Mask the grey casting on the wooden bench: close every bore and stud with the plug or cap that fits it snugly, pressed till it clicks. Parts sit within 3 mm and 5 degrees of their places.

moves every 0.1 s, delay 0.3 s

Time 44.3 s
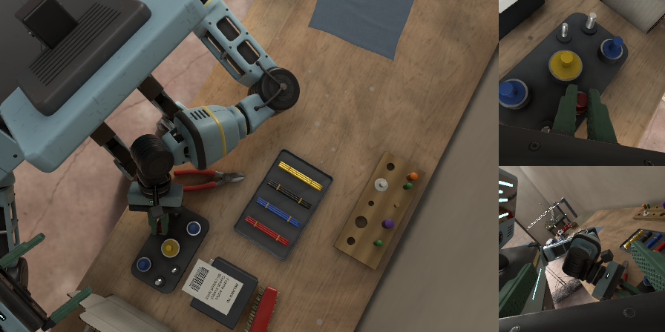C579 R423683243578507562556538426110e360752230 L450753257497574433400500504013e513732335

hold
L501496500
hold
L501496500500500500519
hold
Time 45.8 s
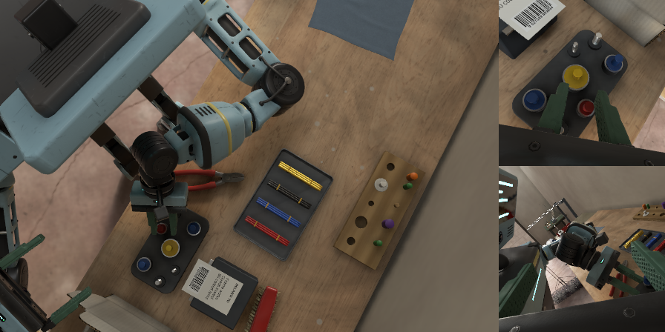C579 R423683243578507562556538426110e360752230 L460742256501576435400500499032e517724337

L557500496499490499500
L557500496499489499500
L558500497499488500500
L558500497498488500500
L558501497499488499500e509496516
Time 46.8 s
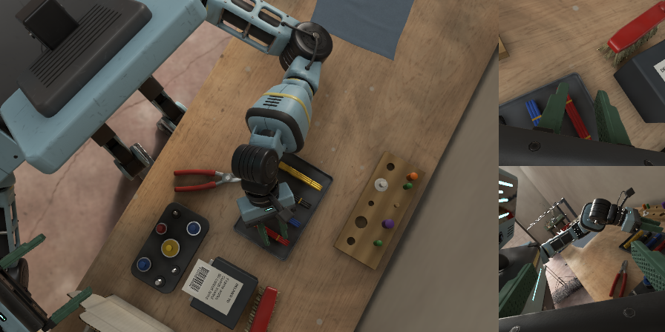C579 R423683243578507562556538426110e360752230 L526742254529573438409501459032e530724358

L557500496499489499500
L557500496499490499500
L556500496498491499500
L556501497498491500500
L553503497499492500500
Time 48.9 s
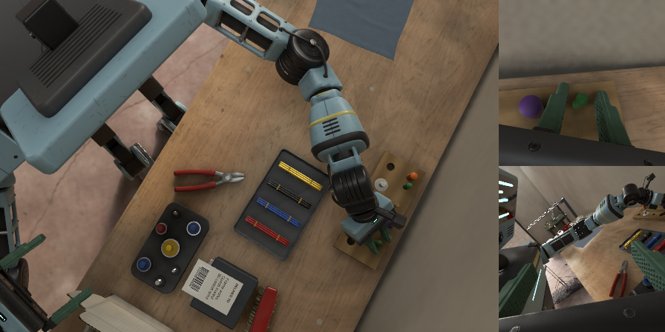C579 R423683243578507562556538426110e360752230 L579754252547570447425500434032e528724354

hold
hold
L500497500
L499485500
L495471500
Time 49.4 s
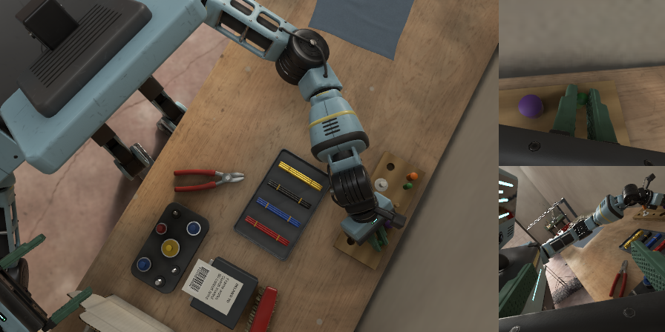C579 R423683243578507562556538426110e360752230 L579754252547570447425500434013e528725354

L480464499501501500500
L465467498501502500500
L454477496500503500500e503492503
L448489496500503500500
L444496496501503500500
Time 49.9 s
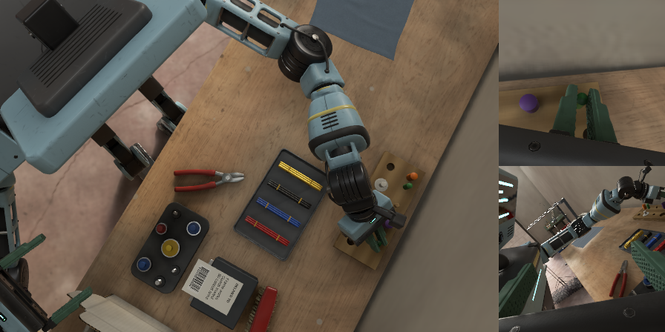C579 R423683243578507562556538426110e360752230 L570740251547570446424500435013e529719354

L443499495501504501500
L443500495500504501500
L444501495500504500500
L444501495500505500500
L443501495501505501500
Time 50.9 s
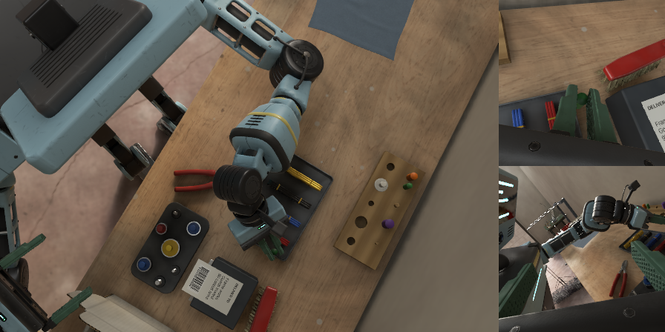C579 R423683243578507562556538426110e360752230 L510737245538570440416500446013e523721343

L444500496500504501500
L444500495500504501500
L444500495500504500500
L445502495501503500500e471494475
L447505496501503500500e474485478
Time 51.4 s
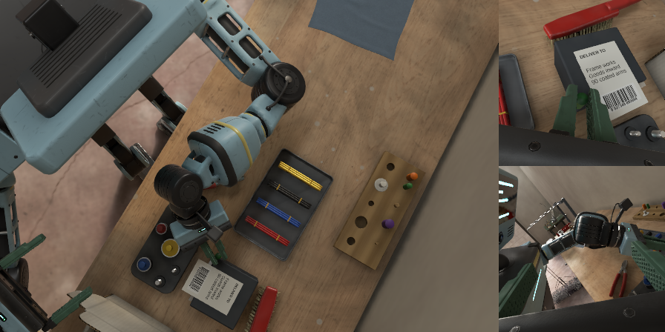C579 R423683243578507562556538426110e360752230 L480737242533570437412499453013e511722330

L461513497e481490485
L477518498e489503493
L490513499500501501500e496505498
Le499502500
hold
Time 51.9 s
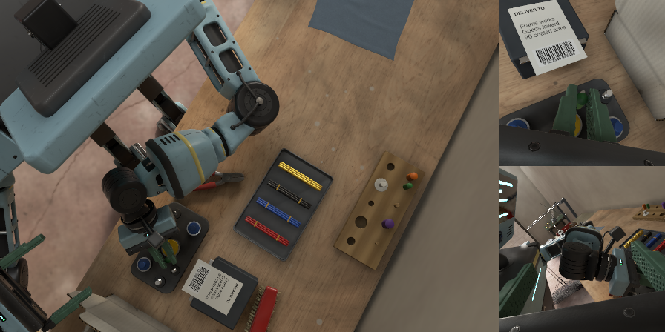C579 R423683243578507562556538426110e360752230 L457742240531570436410500457013e499719321

hold
L506501491
L510502483
L508507483
L505512489
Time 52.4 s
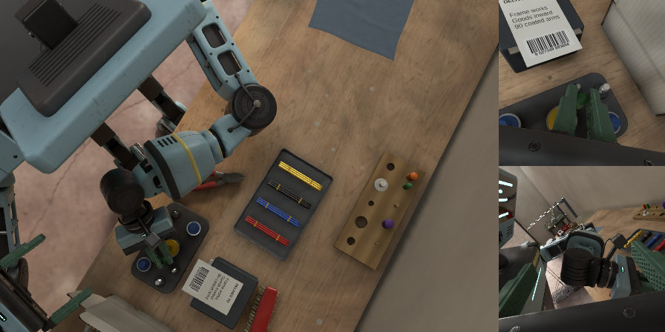C579 R423683243578507562556538426110e360752230 L457743238530571436410500457013e499719321

L502512495
L501510499
L500511500
L500513500
L500514500
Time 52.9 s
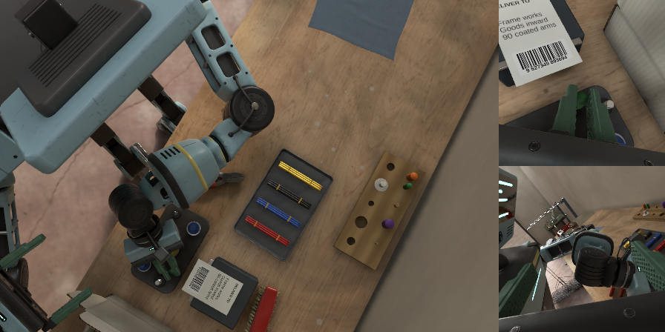C579 R423683243578507562556538426110e360752230 L460748233530571436409500457013e498721320

L500514500
L500512500
L500511500
L500505500
L500498500
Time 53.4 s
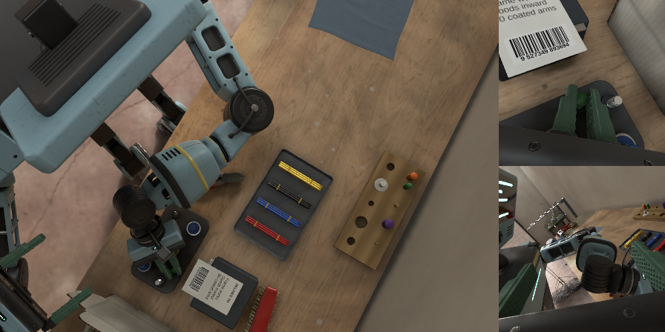C579 R423683243578507562556538426110e360752230 L459754233530570435409500458013e498724321

L500497500
hold
L500496500
hold
L500496500499499500520
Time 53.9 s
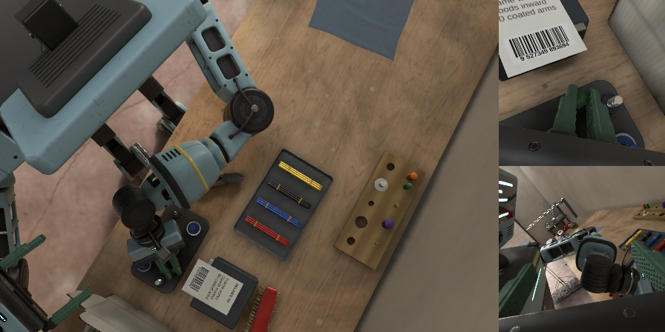C579 R423683243578507562556538426110e360752230 L459754233530571436409500458013e498724321

hold
hold
hold
L500499500
L500485500
L501469501
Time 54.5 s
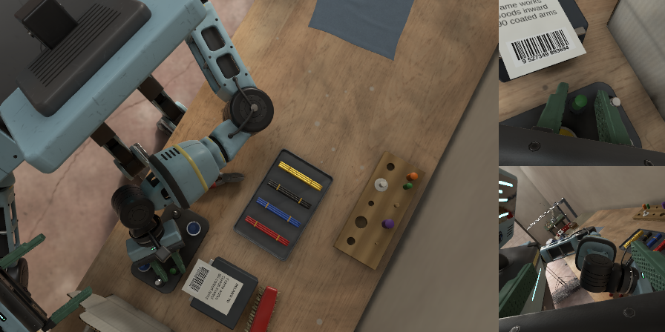C579 R423683243578507562556538426110e360752230 L459752233531570436410500457033e498724321

L509459504500501500500
L518459508500502500503
L533471513500502499500
L543485517500503499500
L549495519499503500500
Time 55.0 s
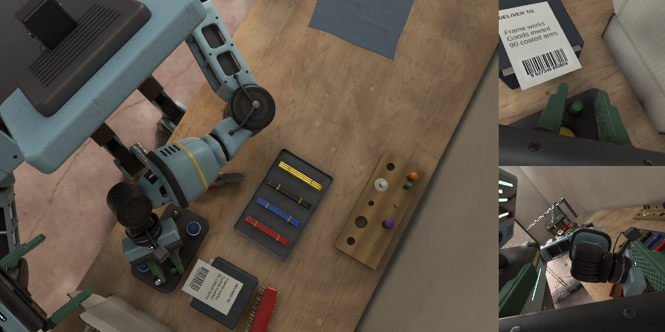C579 R423683243578507562556538426110e360752230 L462739234530570435409500458034e501716322

L549499519499503500500e537502536
L549501519500504500500
L549500519500504500500
L549499519499504500500
L548500519499504500500
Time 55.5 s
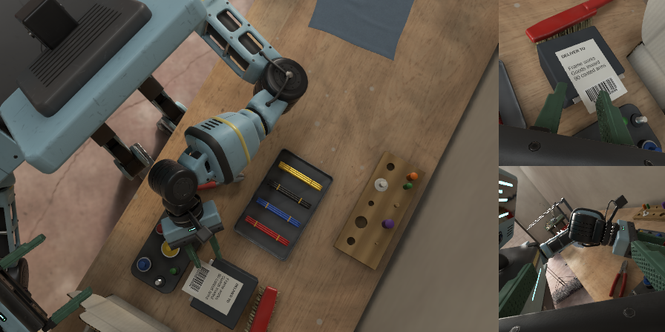C579 R423683243578507562556538426110e360752230 L486733244527570433407500463036e520716339

L549500519499504499500
L549500519499505499500
L549500519499505500500e515498541
L549500519500504500500e512498538
L549500520500504500500e509500535
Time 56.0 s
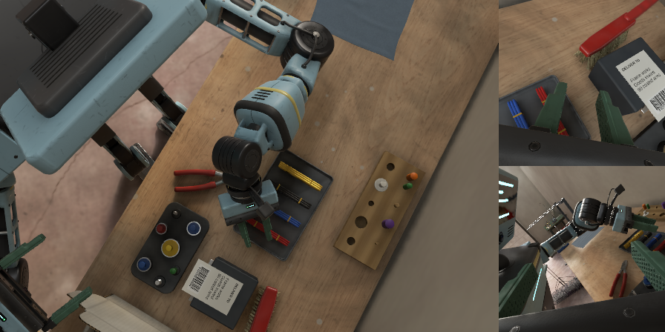C579 R423683243578507562556538426110e360752230 L512733255521569431404500470036e532719361

L548500519499505500500
L549499519499505499500
L549500519499505499500
L549500519499504500500
L549500519499504500500
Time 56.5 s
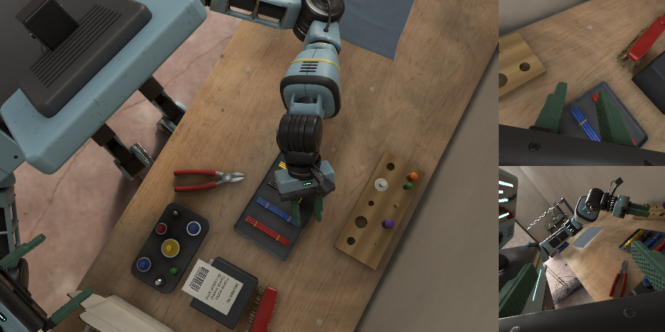C579 R423683243578507562556538426110e360752230 L538733266515568428402500479036e537718380

L549500519499504500500
L548500519500504499500
L549500519500504499500
L549500519499504499500
L549503519499504500500
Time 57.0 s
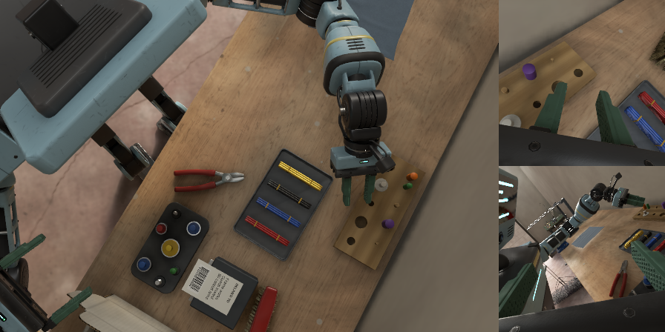C579 R423683243578507562556538426110e360752230 L565733277509567427401499487036e538719387

L548507519500503500500
L545517517500502499500
L539526514500502499500
L525530509
L512526504
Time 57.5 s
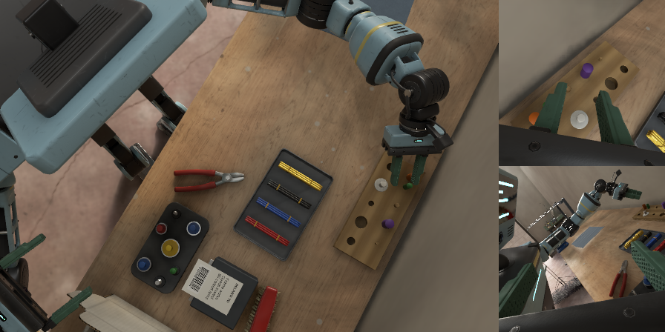C579 R423683243578507562556538426110e360752230 L591735288504567426400499494036e537717382

L504516502
hold
hold
hold
L499510499
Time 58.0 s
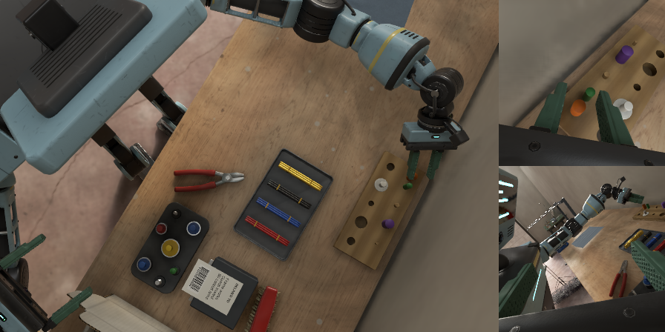C579 R423683243578507562556538426110e360752230 L600746292502567426400500496036e537720377

L497520499
L497523499499500500500
L499517500
L500510500500500500500
hold
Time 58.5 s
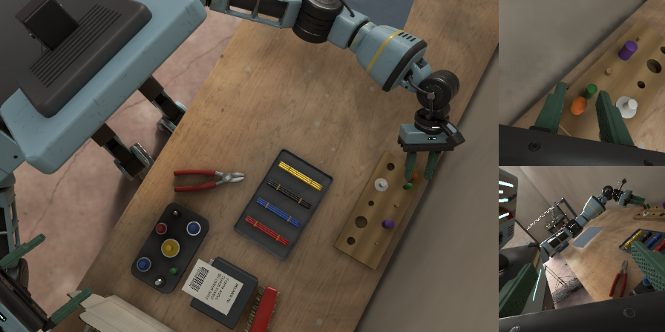C579 R423683243578507562556538426110e360752230 L599752291503567426400500496036e536723378

hold
L500500500500500500465
hold
hold
hold
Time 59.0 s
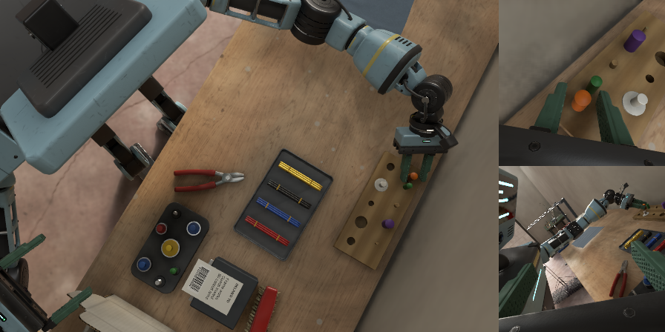C579 R423683243578507562556538426110e360752230 L599755291503567426400500496029e536724378

L499497500
L498485500
L496471499
L484463494500501500500
L470464489
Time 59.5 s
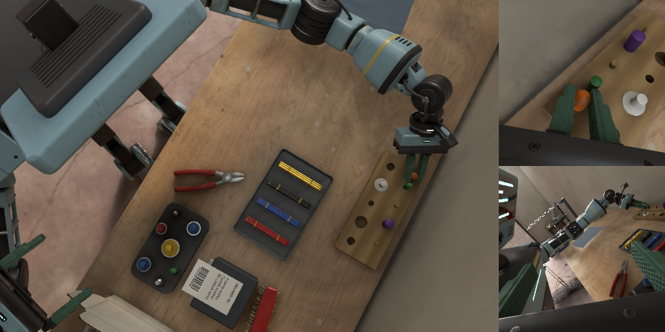C579 R423683243578507562556538426110e360752230 L599754291503567426400500496017e536723379

L458473485500502500500
L451484483
L448494481500503501500e500500512
L448497480500503501500e500500506
L447499480500503500500
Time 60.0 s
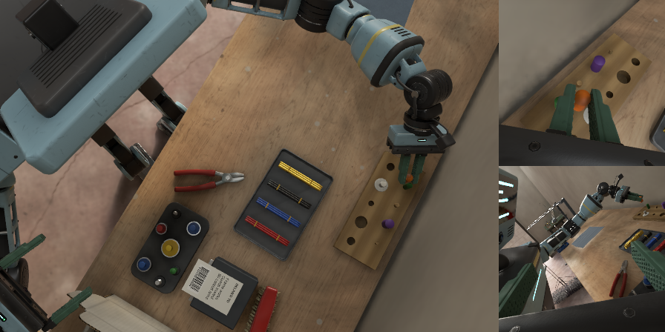C579 R423683243578507562556538426110e360752230 L585738286502567425400501498017e537721386

L447501481501503500500
L448500481500503500500
L447500480500503500500
L447500480500503501500
L448500480500504501500
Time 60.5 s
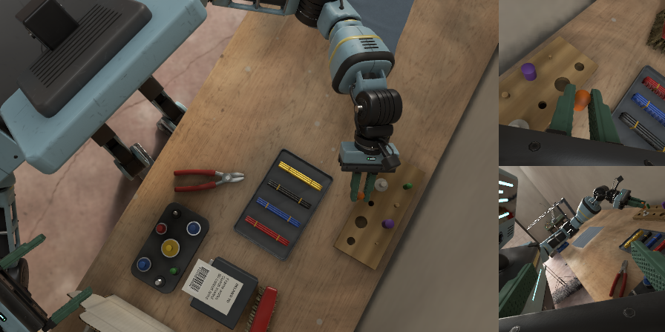C579 R423683243578507562556538426110e360752230 L556737275499567426400500502017e537721386

L448500480500504500500
L448499480500503500500
L448500481500503500500
L448500481500504500500
L448500480500504500500e492498470
